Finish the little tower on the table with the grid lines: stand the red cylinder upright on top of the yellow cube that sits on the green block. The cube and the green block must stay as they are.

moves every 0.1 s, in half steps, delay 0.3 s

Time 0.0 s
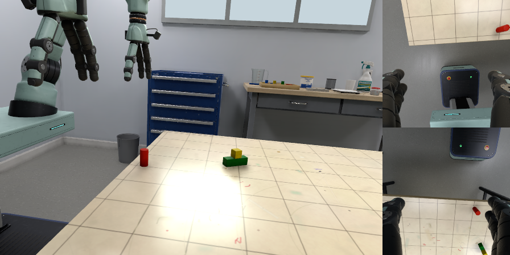C514 R432509392500600500515500599153t500408677i515590678m485590678e345423382 L450512493500600500485500401153t500592677i515409678m485409678e378422542

hold
R501504507499500497500t500504500i500497500m500497500
R503512519499498493500t500507500i500493500m500493500
R507526538500496485500t500510500i500490500m500490500
R514540557499494478500t500510500i500490500m500490500
R519552570498492471500t500509500i500490500m500490500
R526562575497490468500t500507500i500489500m500489500
R531566573498490466500t500506499i500490499m500490499
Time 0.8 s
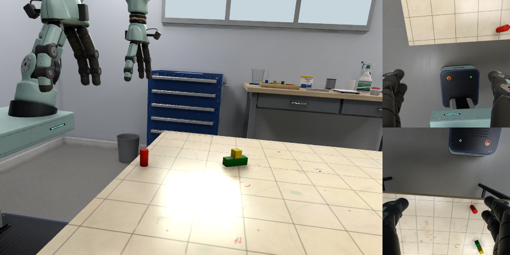C514 R434514399509600499512499599139t500419677i515580679m485580679e343422383 L450512493500600500485500401153t500592677i515409678m485409678e378422542

R535568568499490467500t500506499i500490499m500490499
R535564559501492468500t500506500i500490500m500490500
R531554544501492472500t500507500i500489500m500489500
R528546536500492476500t500508500i500488500m500488500
R528544530498494479500t500509500i500488500m500488500
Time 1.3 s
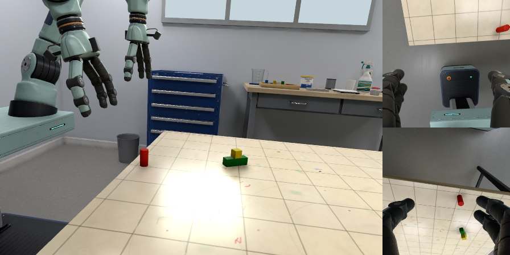C514 R443531417536593499505499600113t500429676i515564678m485564678e347422386 L450512493500600500485500401153t500592677i515409678m485409678e378422542

R524538524499496482500t500509500i500488500m500488500
R523532517500496485500t500509500i500495500m500495500e529502524
R521528512499496487500t500509500i500495500m500495500e527502527
R520530513499496488500t500509500i500497500m500497500e531502529
R522532514500498491500t500509500e538508523
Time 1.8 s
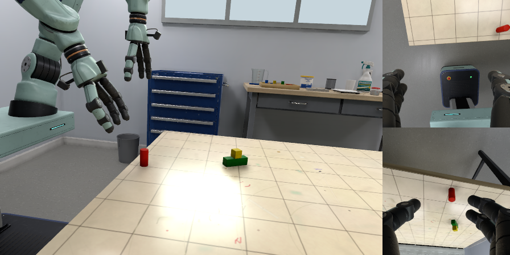C514 R449541424550586500500500600086t500440677i515549678m485549678e355423389 L450512493500600500485500401153t500592677i515409678m485409678e378422542

R527534514501498494500t500505500i500495500m500495500e545514518
R525528509t500501500i500499500m500499500
R520518505t500502500
R510508502
hold
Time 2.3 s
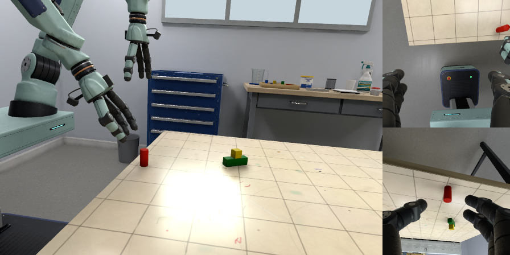C514 R455549427557582502497500600070t500452677i515544678m485544678e364425395 L450512493500600500485500401153t500592677i515409678m485409678e378422542

hold
hold
hold
R507510499t500503500i500497500m500497500
R517524501t500506500i500494500m500494500
R529542500t500509500i500490500m500490500
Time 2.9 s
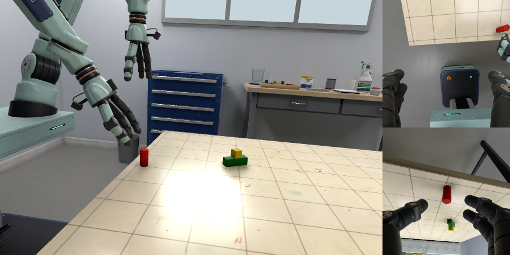C514 R457551428557582502497500600069t500453677i515544678m485544678e368427396 L450512493500600500485500401153t500592677i515409678m485409678e378422542

R535552500t500511500i500489500m500489500
R535550500t500511500i500489500m500489500
R530540502501500498500t500508498i500495499m500495499
R520526500t500501500i500499500m500499500
R511516500t500502500i500498500m500498500
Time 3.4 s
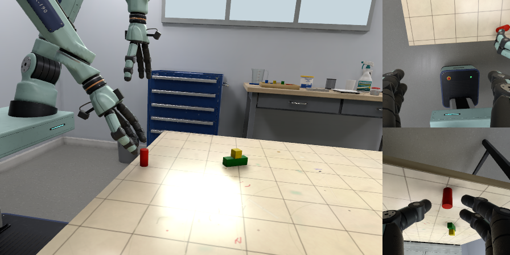C514 R462559427557582501497500600052t500462677i515536678m485536678e377432396 L450512493500600500485500401153t500592677i515409678m485409678e378422542

R504508500t500507499i500494499m500494499
Rt500518495i500486497m500486497
Rt500500501i500500501m500500501
Ri500503501m500503501
Rt500490503
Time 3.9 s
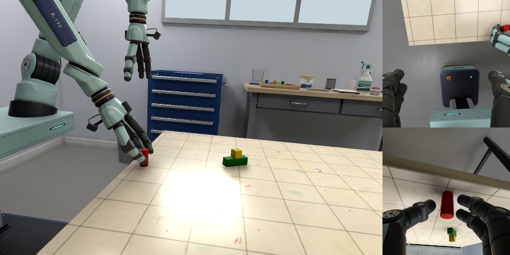C514 R467566428557582502497500600033t500472676i515527677m485527677e384437395 L450512493500600500485500401153t500592677i515409678m485409678e378422542

hold
Rt500505500i500496500m500496500
Rt500506500
hold
Rt500506500i500495500m500495500
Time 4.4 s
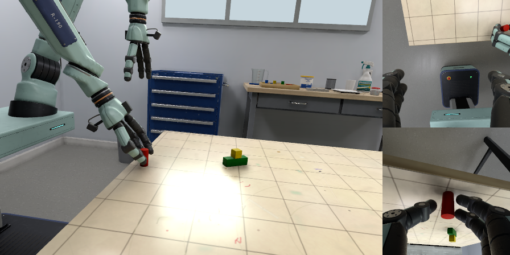C514 R467565428557582502497500600036t500470677i515528678m485528678e384437395 L450512493500600500485500401153t500592677i515409678m485409678e378422542

Rt500506500i500495500m500495500
hold
Rt500506500i500495500m500495500
Rt500502499i500499500m500499500
Rt500506498i500496499m500497499
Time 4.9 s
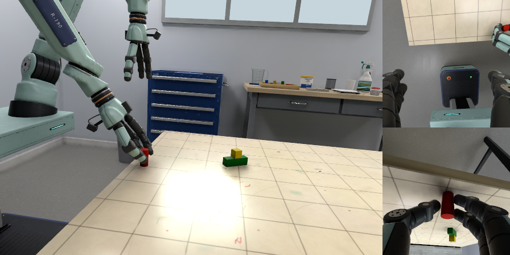C514 R467565428557582502497500600019t500479677i515521678m485521678e384437395 L450512493500600500485500401153t500592677i515409678m485409678e378422542

Rt500509495i500493497m500494497
R502492501t500510496i500492497m500493497
R506478501t500510496i500491497m500492497
R516464503m500493498
R531458505
